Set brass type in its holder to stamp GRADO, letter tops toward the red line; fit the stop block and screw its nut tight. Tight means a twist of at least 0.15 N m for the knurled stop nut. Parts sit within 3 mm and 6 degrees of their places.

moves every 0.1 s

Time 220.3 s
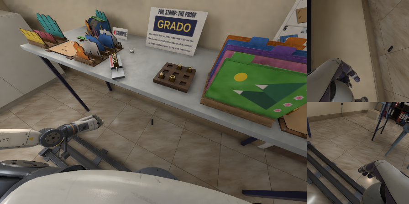C550 R663619177538592494485500401096t515488623i521606624m504606625r487607622l472604602e618500201 L415639325485571569402500478021t515478624i515427625m506457574r490460566l478461560e362536257 E510550

R500504500 L500504500
hold
hold
hold
L500501500
R500503500e500503501 L500503500e500503500
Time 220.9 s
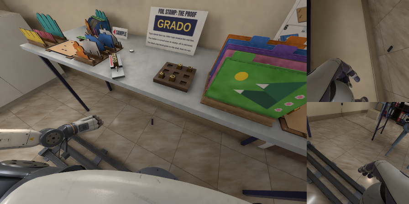C550 R663619177538592494485500401096t515488623i521606624m504606625r487607622l472604602e618500201 L415640325485571569402500478021t515478624i515427625m506457574r490460566l478461560e362536257 E510550

R500507500e500508501 L500507500e500507500
R500512500e500512500 L500512500e500512500
R500516500e500516500 L500516500e500516500
R500520500e500520500 L500520500e500520500
R500523500e501523500 L500523500e500523501
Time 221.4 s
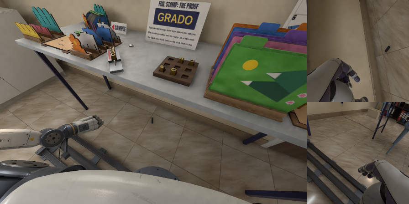C550 R663619177538592494485500401096t515488623i521606624m504606625r487607622l472604602e618499201 L415640325485571569402500478021t515478624i515427625m506457574r490460566l478461560e362535258 E510550

R500527500e503526500 L500527500e499526501
R500526500e503525500 L500526500e499526501
R500521500e501521500 L500521500e500521500
R500519500e500520500 L500520500e500520500
R500521500e500521500 L500521500e500521500
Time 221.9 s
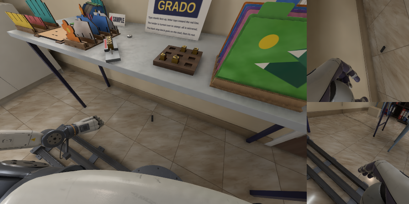C550 R663621177538592494485500401096t515488623i521606624m504606625r487607622l472604602e619500201 L415641325485571569402500478021t515478624i515427625m506457574r490460566l478461560e362537258 E510550

R500522500e500522500 L500522500e500521500
R500522500e500522500 L500521500e500521500
R500522500e500522500 L500522500e500522500
R500520500e500521500 L500520500e500521500
R499519500e500519500 L500519500e500519500
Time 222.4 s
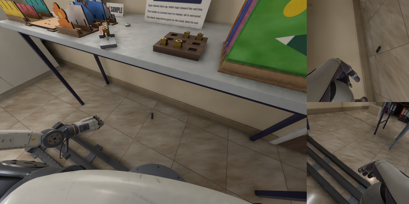C550 R663621177538592494485500401096t515488623i521606624m504606625r487607622l472604602e619500201 L415641325485571569402500478021t515478624i515427625m506457574r490460566l478461560e362537258 E510550

R499519500e500519500 L500519500e500519500
R500521500e501521500 L500521500e500521500
R500520500e500521500 L500520500e500520500
R500519500e499519500 L500519500e500519500
R500519500e500520500 L500520500e500520500
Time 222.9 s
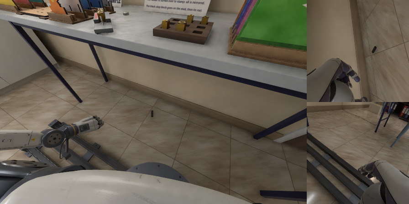C550 R663621177538592494485500401096t515488623i521606624m504606625r487607622l472604602e619500201 L415641325485571569402500478021t515478624i515427625m506457574r490460566l478461560e362537258 E510550

R500519500e500519500 L500519500e500519500
R500519500e500520500 L500519500e500519500
R500520500e500520500 L500519500e500519500
R500520500e500521500 L500520500e500520500
R500521500e500521500 L500521500e500521500
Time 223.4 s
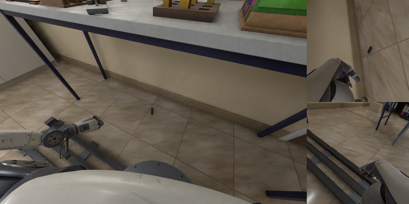C550 R663621177538592494485500401096t515488623i521606624m504606625r487607622l472604602e619500201 L415641325485571569402500478021t515478624i515427625m506457574r490460566l478461560e362537258 E510550

R500521500e500521500 L500521500e500521500
R500521500e500521500 L500521500e500521500
R500521500e500521500 L500521500e500521500
R500518500e499519500 L500518500e500518499
R500514500e497515500 L500514500e501514499
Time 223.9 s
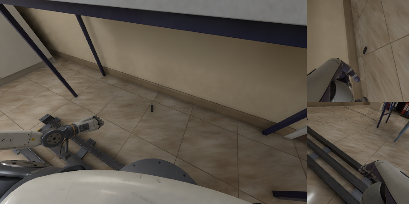C550 R663620177538592494485500401096t515488623i521606624m504606625r487607622l472604602e619500201 L415641325485571569402500478021t515478624i515427625m506457574r490460566l478461560e362537258 E510550

R500509500e497511500 L500510500e501510499
R500505500e498506500 L500505500
hold
L500501500
hold
hold
